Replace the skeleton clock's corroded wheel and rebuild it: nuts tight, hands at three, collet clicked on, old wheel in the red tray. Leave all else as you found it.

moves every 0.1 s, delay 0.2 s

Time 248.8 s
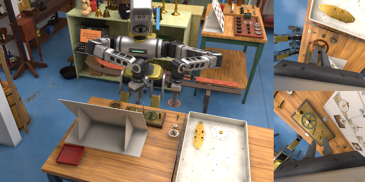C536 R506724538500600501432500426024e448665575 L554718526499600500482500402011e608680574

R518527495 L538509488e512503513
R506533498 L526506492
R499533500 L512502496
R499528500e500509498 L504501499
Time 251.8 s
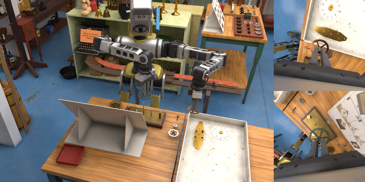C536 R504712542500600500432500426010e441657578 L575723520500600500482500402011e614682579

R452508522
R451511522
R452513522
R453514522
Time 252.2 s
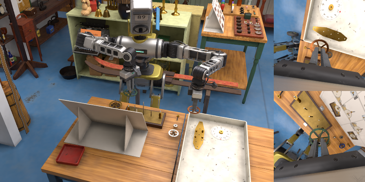C536 R483715552500600500432500426010e419656585 L575723520500600500482500402011e614682579

R453516522
R454518521e460510528
R455521520e462512530
R457524520e465516530
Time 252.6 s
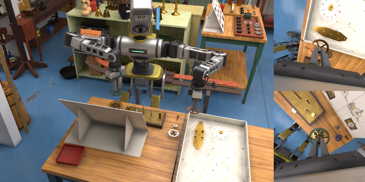C536 R462722561500600500432500426010e400660596 L575723520500600500482500402011e614682579

R459528519e468520530
R463532517e473521528
R473536513
R483537508
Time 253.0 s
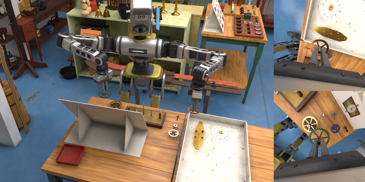C536 R445734568500600500432500426010e385668608 L575723520500600500482500402011e614682579

R492534503
R497529501
R500521500
R500514500
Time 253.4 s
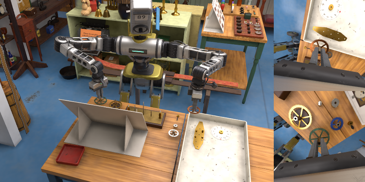C536 R440748570500600500432500426010e382675610 L575723520500600500482500402011e614682579

R500508500
R500504500499500500514
hold
hold
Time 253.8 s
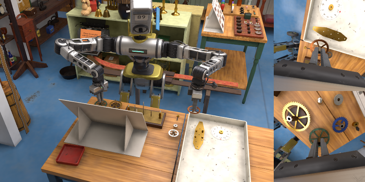C536 R440753570500600500432500426012e382677609 L575723520500600500482500402011e614682579

hold
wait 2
R500492500
R500484500
R500476500e501486505
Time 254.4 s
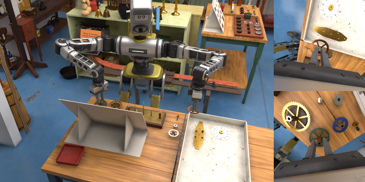C536 R440752571500600500432500426024e382677609 L575723520500600500482500402011e614682579

R502471499e502485504
R513467497e508484494
R527468493501499500500e516481481
R542479489501498500500e527481467
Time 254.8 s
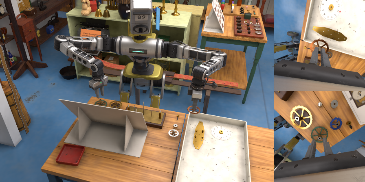C536 R442740570500600499432500426024e383671610 L575722520500600500482500402011e614682579

R549493488500498500500
R541507490500498500500
R528517494
R513519497
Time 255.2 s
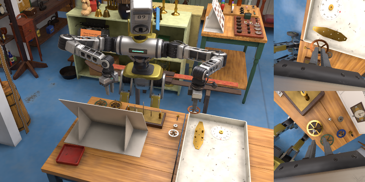C536 R460735566499600500435500424024e396666596 L575723520500600500482500402011e614682579

R504515499
R500508500
hold
hold
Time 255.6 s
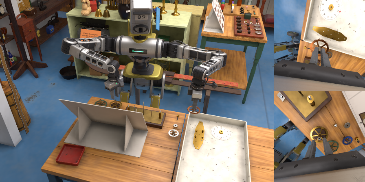C536 R464742565500600500435500424024e399668592 L575723520500600500482500402011e614682579

hold
R500506499
R500513499
R500517500
R500517500
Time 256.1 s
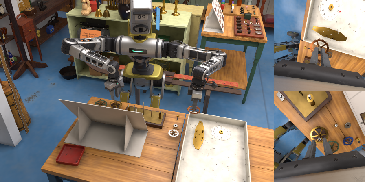C536 R464743565500600500435500424024e399670591 L575723520500600500482500402011e614682579

R500512500
R500506500
hold
hold
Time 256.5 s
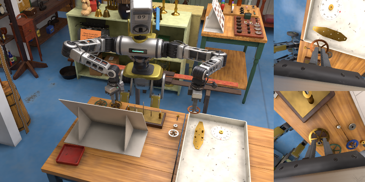C536 R464749565500600500435500424024e400672590 L575723520500600500482500402011e614682579

R500500500500500500476
hold
hold
hold
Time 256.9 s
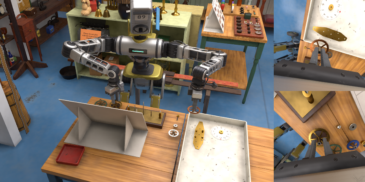C536 R464750565500600500435500424010e400672590 L575723520500600500482500402011e614682579

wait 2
R500493500
R500486500e499490504
R500479500e499486506
R501473500
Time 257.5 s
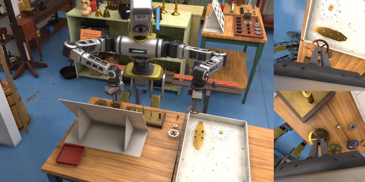C536 R464748565500600500435500424010e400671590 L575723520500600500482500402011e614682579

R505465497
R511460493500499500500
R522461488
R531464483
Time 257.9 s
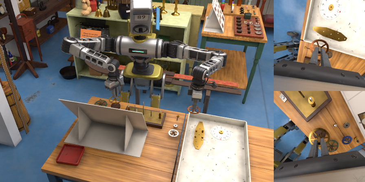C536 R465735564500600500435500424010e401664592 L575723520500600500482500402011e614682579

R537468480
R540472478500499500500
R542478476e544490483
R544482475e547492484
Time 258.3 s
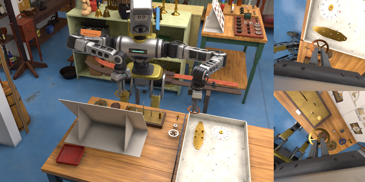C536 R479720557500600500436500424010e416658585 L575723520500600500482500402011e614682579

R545485475499499500500
R545488475
R546493474
R545498474
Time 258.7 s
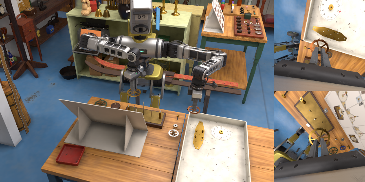C536 R496713548499600501436500423010e432656580 L575722520500600500482500402011e614682579

R538507478499499499500
R528516483
R514525490
R504531496
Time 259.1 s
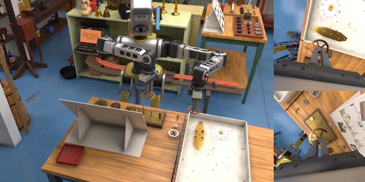C536 R516713537500600500437500422010e458662577 L575723520500600500482500402011e614682579

R499532500500500500500
R499529500
R500522500
R500515500
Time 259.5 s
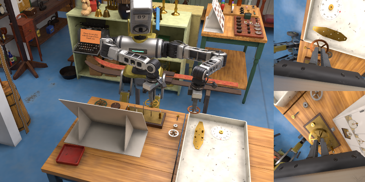C536 R518725536500600500437500422010e458668575 L575723520500600500482500402011e614682579

R500508500
R500505500
hold
hold
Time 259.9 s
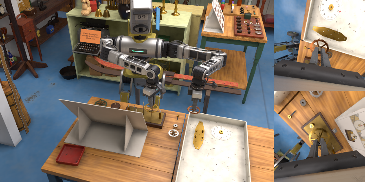C536 R518731536500600500437500422010e458670574 L575723520500600500482500402011e614682579

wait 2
R499500500
R499502500
R500504500
R500506500
